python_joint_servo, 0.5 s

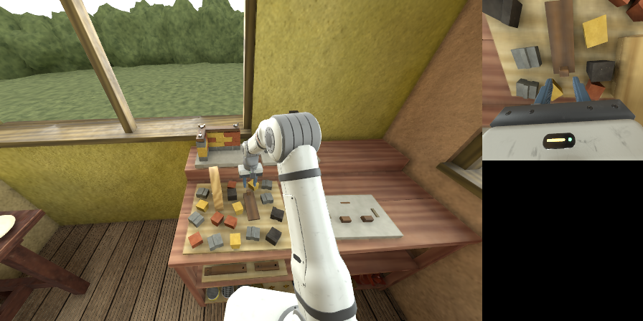R joints -20 40 94 0 46 3, 604 197 107, 0 0 -100, -29 96 0, 40. Torso joints 531. Base. Head 8 39. Camera 9 161 753, 77 10 -63, 13 -99 0
arm.servo_j([-0.348, 0.703, 1.642, -0.001, 0.799, 0.056])
arm.gripper.move(0.040)
torso.move(0.531)
base.move(0.000, 0.000, 0.000)
head.move(0.134, 0.687)

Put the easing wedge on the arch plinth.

arm.servo_j([-0.353, 0.718, 1.662, -0.005, 0.755, 0.064])
